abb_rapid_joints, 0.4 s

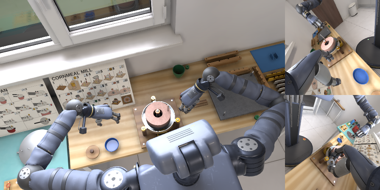R joints 59 54 -62 116 104 -76 -53, 395 -145 216, 0 0 -100, -30 95 0, 19, tips 16 31 123, 24 66 125, 6 65 124, -10 43 56, -22 41 51. L joints 70 73 -78 111 114 -65 -61, 422 259 212, 0 0 -100, 0 100 0, 70, tips 15 -4 125, 23 -90 126, 7 -89 126, -10 -40 66, -21 -39 60. Torso joints 747. Base. Camera -73 90 1307, 48 -2 -88, -21 -97 -9
T_ROB_R: MoveAbsJ [58.6,54.4,-61.9,115.5,104.0,-75.9,-53.3], vmax, fine, tool0;
T_ROB_R: g_MoveTo 18.9;
T_ROB_R: Set_thumb [15.5,31.5,123.3];
T_ROB_R: Set_index [23.7,65.7,124.8];
T_ROB_R: Set_middle [5.7,65.2,124.5];
T_ROB_R: Set_ring [-9.9,42.6,56.0];
T_ROB_R: Set_little [-21.6,41.4,50.9];
T_ROB_L: MoveAbsJ [70.3,73.3,-77.8,110.9,114.4,-64.9,-61.3], vmax, fine, tool0;
T_ROB_L: g_MoveTo 70.2;
T_ROB_L: Set_thumb [15.2,-4.3,124.9];
T_ROB_L: Set_index [23.4,-89.6,125.7];
T_ROB_L: Set_middle [6.7,-89.3,125.7];
T_ROB_L: Set_ring [-9.7,-40.3,66.3];
T_ROB_L: Set_little [-21.4,-39.1,59.9];
Set_torso [746.8];
Set_base [0.0,0.0,0.0];

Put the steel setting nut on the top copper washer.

T_ROB_R: MoveAbsJ [67.4,34.7,-63.6,103.2,106.5,-87.0,-57.7], vmax, fine, tool0;
T_ROB_R: g_MoveTo 3.9;
T_ROB_R: Set_thumb [16.5,49.9,116.8];
T_ROB_R: Set_index [21.7,55.2,121.9];
T_ROB_R: Set_middle [6.1,55.7,120.9];
T_ROB_R: Set_ring [-10.0,42.2,56.1];
T_ROB_R: Set_little [-20.9,40.6,51.5];
T_ROB_L: MoveAbsJ [70.3,73.4,-77.8,110.9,114.5,-64.9,-61.4], vmax, fine, tool0;
T_ROB_L: Set_thumb [15.3,-4.1,124.8];
T_ROB_L: Set_index [23.4,-89.8,125.7];
T_ROB_L: Set_middle [6.6,-89.1,126.0];
T_ROB_L: Set_ring [-9.7,-40.3,66.4];
T_ROB_L: Set_little [-21.1,-39.1,60.1];
Set_base [0.1,0.0,0.0];
